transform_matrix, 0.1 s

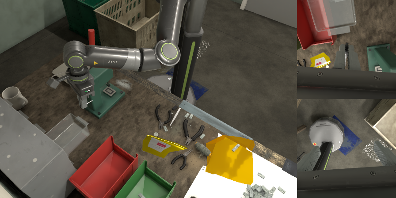R 312 -318 450, 0 0 -100, 0 -100 0, 110. L 480 620 320, 8 12 -99, 50 -87 -7, 5. Camera 335 1152 1004, -11 -60 -79, -99 14 2
right matrix: 1.000 -0.001 -0.001 0.312 -0.001 -1.000 -0.003 -0.318 -0.001 0.003 -1.000 0.450; gripper: 0.110
left matrix: 0.865 0.495 0.083 0.480 0.484 -0.866 0.124 0.620 0.134 -0.067 -0.989 0.320; gripper: 0.005

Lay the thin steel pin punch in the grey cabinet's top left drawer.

right matrix: 1.000 -0.001 -0.001 0.312 -0.001 -1.000 -0.003 -0.317 -0.001 0.003 -1.000 0.450
left matrix: 0.792 0.602 0.103 0.510 0.590 -0.798 0.125 0.660 0.158 -0.038 -0.987 0.334; gripper: 0.000
